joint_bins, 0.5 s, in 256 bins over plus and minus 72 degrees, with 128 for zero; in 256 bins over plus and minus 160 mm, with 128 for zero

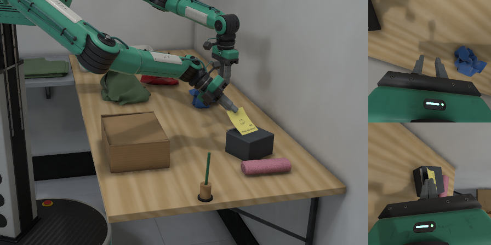R joints 56 5 -88 62 6 -56 19, 759 41 893, 78 1 -62, 57 -41 71, 0. L joints 60 32 -71 72 65 -84 -98, 682 245 931, 0 1 -100, -70 71 1, 30. Torso joints 798. Base. Camera 1021 -1601 1523, -24 89 -38, 96 26 2

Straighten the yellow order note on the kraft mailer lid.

135 146 129 164 138 118 118 0 126 125 127 135 127 126 136 47 128 128 128 128
